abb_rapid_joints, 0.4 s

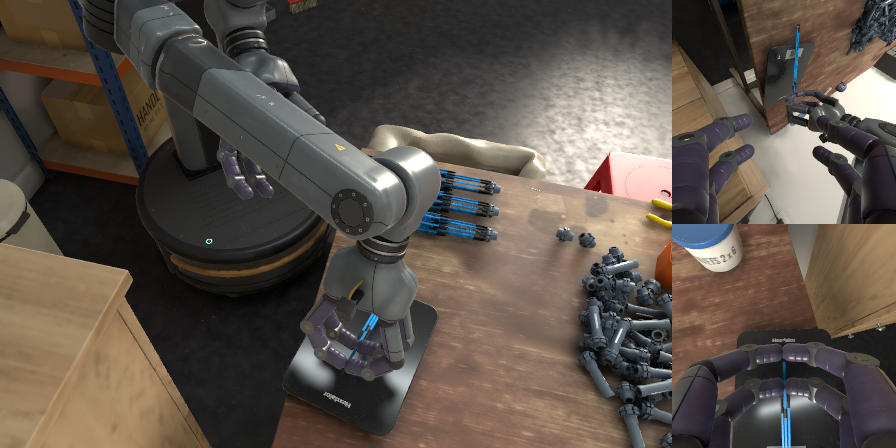R joints 89 3 -108 23 -99 77 -9, 868 -159 71, 23 -36 -91, -84 -54 0, 0, tips 22 -9 155, 22 7 156, -22 10 156, -22 -9 155. L joints 85 24 -86 111 -149 78 121, 635 -130 202, 81 -20 -55, 55 57 61, 79, tips 22 49 176, 22 -49 176, -22 -49 176, -22 49 176. Torso joints 497. Camera 1120 -342 760, -53 33 -78, 52 85 1
T_ROB_R: MoveAbsJ [88.8,3.4,-107.9,22.7,-98.8,76.9,-9.4], vmax, fine, tool0;
T_ROB_R: g_MoveTo 0.0;
T_ROB_R: Set_thumb [22.1,-9.0,155.4];
T_ROB_R: Set_index [22.1,7.2,155.7];
T_ROB_R: Set_middle [-22.1,9.6,155.5];
T_ROB_R: Set_ring [-22.1,-9.0,155.4];
T_ROB_L: MoveAbsJ [84.8,24.1,-85.9,111.2,-148.7,78.1,120.9], vmax, fine, tool0;
T_ROB_L: g_MoveTo 79.3;
T_ROB_L: Set_thumb [22.1,49.5,176.1];
T_ROB_L: Set_index [22.1,-49.0,175.7];
T_ROB_L: Set_middle [-22.1,-49.0,175.6];
T_ROB_L: Set_ring [-22.1,49.0,175.6];
Set_torso [496.9];

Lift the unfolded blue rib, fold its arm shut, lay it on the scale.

T_ROB_R: MoveAbsJ [86.9,1.5,-111.5,22.6,-102.9,74.1,-4.7], vmax, fine, tool0;
T_ROB_R: Set_thumb [22.1,-7.5,155.4];
T_ROB_R: Set_index [22.1,5.0,153.8];
T_ROB_R: Set_middle [-22.1,7.6,154.5];
T_ROB_R: Set_ring [-22.1,-7.1,154.7];
T_ROB_L: MoveAbsJ [84.8,24.0,-85.9,111.1,-148.6,78.1,120.8], vmax, fine, tool0;
T_ROB_L: g_MoveTo 79.1;
T_ROB_L: Set_thumb [22.1,49.8,175.7];
T_ROB_L: Set_index [22.1,-49.3,175.7];
T_ROB_L: Set_middle [-22.1,-49.3,175.7];
T_ROB_L: Set_ring [-22.1,49.1,175.7];
